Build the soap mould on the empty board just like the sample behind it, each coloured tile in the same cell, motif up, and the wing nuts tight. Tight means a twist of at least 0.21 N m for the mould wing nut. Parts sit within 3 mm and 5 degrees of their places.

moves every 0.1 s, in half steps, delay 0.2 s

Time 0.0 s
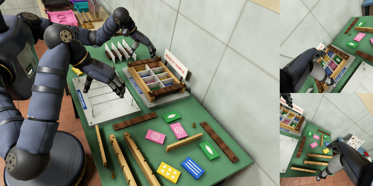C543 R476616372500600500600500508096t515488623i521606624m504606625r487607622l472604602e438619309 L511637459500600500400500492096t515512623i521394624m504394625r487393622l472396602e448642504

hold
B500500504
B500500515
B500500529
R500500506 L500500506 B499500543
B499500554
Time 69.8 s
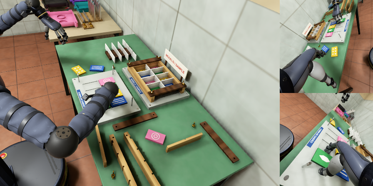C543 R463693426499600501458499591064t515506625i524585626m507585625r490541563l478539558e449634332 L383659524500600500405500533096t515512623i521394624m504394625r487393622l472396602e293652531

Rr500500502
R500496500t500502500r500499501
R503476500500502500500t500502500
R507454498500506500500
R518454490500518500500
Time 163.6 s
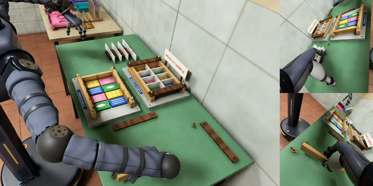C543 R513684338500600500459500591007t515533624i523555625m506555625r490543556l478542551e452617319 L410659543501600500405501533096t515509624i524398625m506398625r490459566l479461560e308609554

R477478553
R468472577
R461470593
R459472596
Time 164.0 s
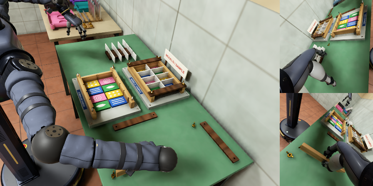C543 R511682344500600499459501591007t515532624i523555625m505555624r490543556l478542551e449614318 L410659543501600500405501533096t515509624i524398625m506398625r490459566l479461560e308609554

R459474596i499494498m500492496
R459474596
R459474596501498501500
R459472599
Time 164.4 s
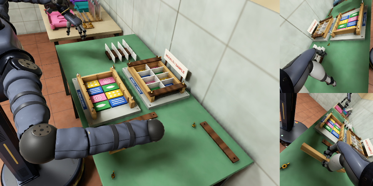C543 R502676365500600499459501591007t515532624i523555625m506555624r490543556l478542551e446610315 L409659543501600500405501533096t515509624i524398625m506398625r490459566l479461560e308609554

R459472599
R460474597
R459474596
R459474596
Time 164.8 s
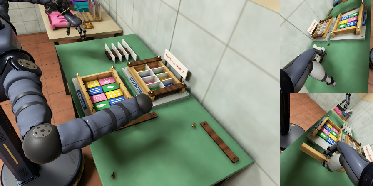C543 R493670387500600499458501591007t515532624i524555625m506555624r490543556l478542551e448612317 L409659543501600500405501533096t515509624i524398625m506398625r490459566l479461560e308609554

R460480597
R460494597
R464512584
R475534559503498500500
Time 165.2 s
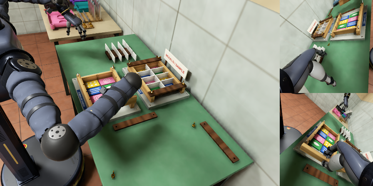C543 R484665409500600499458501591007t515532624i524555625m506555624r490543556l478542551e456618322 L409659543501600500405501533096t515509624i524398625m506398625r490459566l479461560e308609554

R484544534
R492536514
R496522504
R499510501
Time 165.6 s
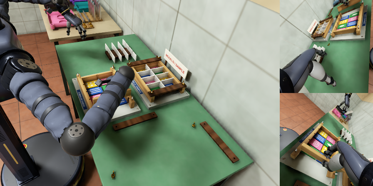C543 R478671423500600500457500590007t515532624i524555625m506555624r490543556l478542551e463625329 L410659543501600500405501533096t515509624i524398625m506398625r490459566l479461560e308609554

hold
hold
hold
hold
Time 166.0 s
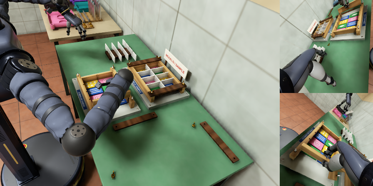C543 R478674424500600500457500590007t515532624i524555625m506555624r490543556l478542551e463626330 L409659543501600500405501533096t515509624i524398625m506398625r490459566l479461560e308609554

R497504506491502497500
R495510509486502495500
R496512507490500496500
R497510503
R497510500
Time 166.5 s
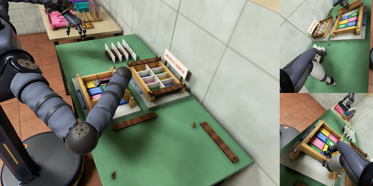C543 R477675425502600494458506590007t515532624i524555625m506555624r490543556l478542551e465628332 L409659543501600500405501533096t515509624i524398625m506398625r490459566l479461560e308609554

R497508500e501494501
R500506497
R503502497
R500502500
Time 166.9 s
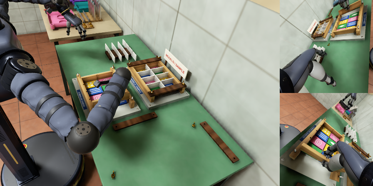C543 R477677425502600493458507590007t515532624i524555625m506555624r490543556l478542551e465628332 L409659543501600500405501533096t515509624i524398625m506398625r490459566l479461560e308609554

R499502504
R501502501
R503502497
R500502497
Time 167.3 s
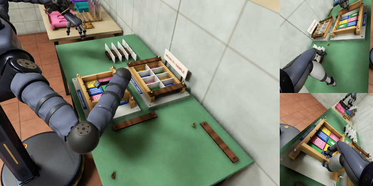C543 R477678425502600493458507590007t515532624i524555625m506555624r490543556l478542551e465628332 L409659543501600500405501533096t515509624i524398625m506398625r490459566l479461560e308609554

R497502500
R499504501
R500506500
hold
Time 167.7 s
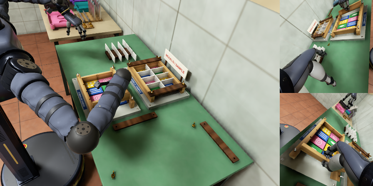C543 R477678425502600494458507590007t515532624i524555625m506555624r490543556l478542551e465628332 L409659543501600500405501533096t515509624i524398625m506398625r490459566l479461560e308609554

hold
R500500500
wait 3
R500502500t500511497i499496499m500493497
R500506500t500509498i500497499m500495498
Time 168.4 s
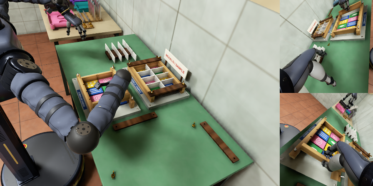C543 R477679425502600493458507590007t515532624i524555625m506555624r490543556l478542551e465628332 L409659543501600500405501533096t515509624i524398625m506398625r490459566l479461560e308609554

R500518500t500507498i500498499m500496498
R500528500t500506499m499497499r500500501
R500534500t500505499i499499500r500500502l501499501
R500532500l501499502
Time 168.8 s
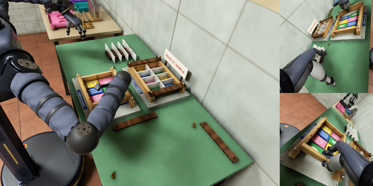C543 R477682425502600493458507590008t515532624i524555625m507555625r490543556l478542551e465628332 L409659543501600500405501533096t515509624i524398625m506398625r490459566l479461560e308609554

R500522500t500504499m500497499r500499502l501499502
R499510499i500498499r500499502l500499502
R499504499m500498499r500499502l500499502
Rt500503499
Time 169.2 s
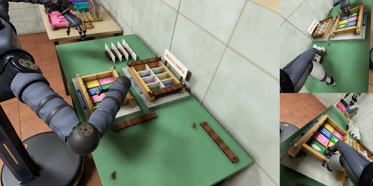C543 R477688425502600493458507590009t515532625i524556626m506555625r490542558l479541553e465630333 L409659543501600500405501533096t515509624i524398625m506398625r490459566l479461560e308609554

R500502500t500501500i499500500m500499500r500500499l500500499
Rt500499500i500501500m500501500l500501499
Rt500498500i500503500m500503500
Rt500497500i500504500m500504500
R500500500501500501500t500496500i500505500m500505500
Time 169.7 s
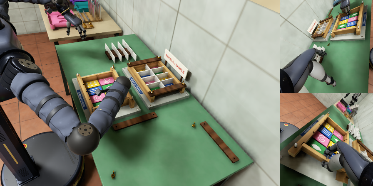C543 R477689424502600493458507590011t515530625i524556625m506556625r490541559l478541553e465630333 L409659543501600500405501533096t515509624i524398625m506398625r490459566l479461560e308609554

Rt500496500i500509500m500509500r500500502l501499502
Rt500499499r500499504l501499504
Rr500499504l500500503
Rr500499505l500500503
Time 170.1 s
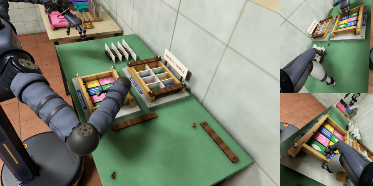C543 R477689425502600494458506590023t515526625i524564625m506564625r490541560l478540555e465630333 L409659543501600500405501533096t515509624i524398625m506398625r490459566l479461560e308609554

Rr500500502
Rr500500502
Rl500499501
Rr500500501
Rr500500501
R500496500l501500501 L504500501t500496500i499504500m500505500
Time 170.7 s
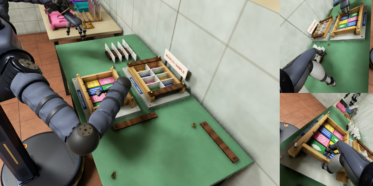C543 R477689424502600494458506590025t515527624i524567625m506567625r490540565l478539559e465630333 L409659543501600500405501533096t515509624i524398625m506398625r490459566l479461560e308609554

R500474500 L523506508500492500500t500488500i499512500m500513500
R503450497 L546514516500484500500t500488500i500511500m500513500
R521434484500506500500 L569520524500478500500t500489500i500510500m500512501
R544430468501514501500t500497500i500502500m500502500 L587524530500472500500t500488500i500511500m500512500
R565444452501520501500 L597526531500470500500t500488500i500511500m500512500e595474513
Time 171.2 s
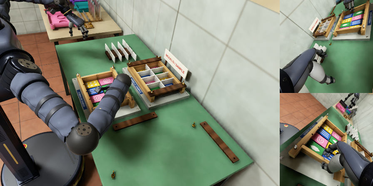C543 R477683424502600494458506590025t515527624i524567625m506567625r490540566l479539560e465629332 L415660545501600500404501527074t515498625i523409626m506409625r490459566l479461560e313607555

R579460440503522500500 L597526531500468500500t500489500i500511500m500512500e598476507
R583466436504524501500 L597526531501468499500t500490500i500512500m500512500e599480500
R583468436504524501500 L596526533501468499500t500491500i500513500m500512500e600490496
R583466436503524500500 L594526534501468499500t500490500i500506500m500506500e600496490
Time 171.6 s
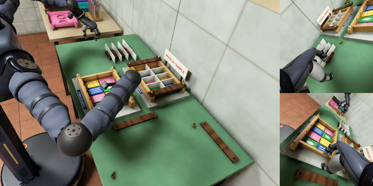C543 R491670414501600496470505595030t515524624i524569625m506569625r490540566l479539560e461623327 L435666552500600499400500505047t515484625i524422626m506424625r490459566l479461560e333602558

R580468439501524499500 L596526533501470499500t500498500i500503500m500501500e601500483
R571474446501520499500 L596526533501470499500t500491498i500507498m500506498r500500499l500499499e603504476
R555478456503516500500 L594526534501468499500t500497500i500503500m500502500r500501500l500499500
R537484469500512500500 L583522529501472499500t500491498i499505499m500504499r500500499l500500499
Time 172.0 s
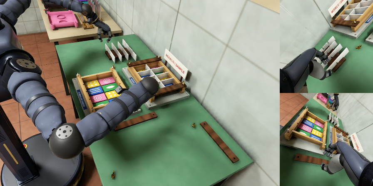C543 R509663400500600498489502599030t515524624i524569625m506569625r490540566l479539560e458620324 L456672559500600499402500481026t515474625i524432626m506434626r490459566l479461560e355601556

R524490481500508500500 L566518524501478499500t502481494i499509498m499508497r500500497l500500498
R510494493 L544510517501484499500t500501500i500499500m500499500r500500501l500500501
L529506511503490500500t499508502r500500501l500500501
L513502507
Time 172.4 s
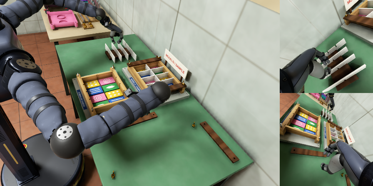C543 R518659393499600500498500600030t515524624i524569625m506569625r490540566l479539560e458620324 L474677565500600499408500462008t516463622i523440624m506440624r490459565l479461558e375605549

R500500500
hold
L500500500
B501500500
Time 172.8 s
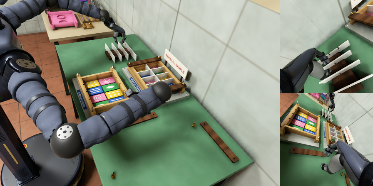C543 R519659392500600500498500600030t515524624i524569625m506569625r490540566l479539560e458620324 L478678566500600500409500458019t515471624i523436625m506436625r490460566l478461559e379607547

B510500500
B525500500
B537500501
B541500501
